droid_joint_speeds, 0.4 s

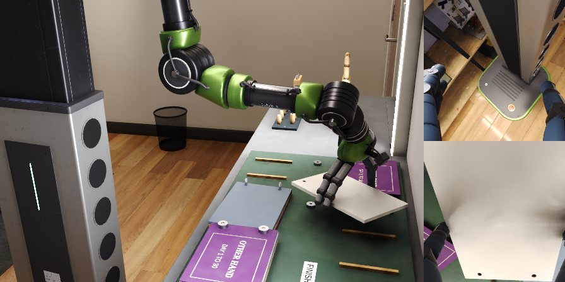R joints 93 -1 88 36 -70 113, 124 -628 87, 0 3 -100, -84 54 1, 126, tips 0 -70 145, 12 93 135, -12 93 135. L joints -1 -31 92 0 -101 -73, 78 133 17, -36 -61 -70, -58 74 -35, 126, tips 0 75 145, 12 -74 147, -12 -74 147. Torso joints 818. Base. Camera -889 -729 612, 85 37 -37, 38 -92 -4

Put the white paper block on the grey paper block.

[-0.01, -0.02, 0.02, -0.01, 0.01, 0.01, 0.00, 0.000, 0.000, 0.000, 0.000, 0.000, 0.000, 0.000, 0.000, 0.000, 0.04, 0.01, -0.01, -0.02, 0.00, -0.04, 0.00, 0.000, 0.000, 0.000, 0.000, 0.000, 0.000, 0.000, 0.000, 0.000, 0.000, 0.032, 0.025, -0.073]
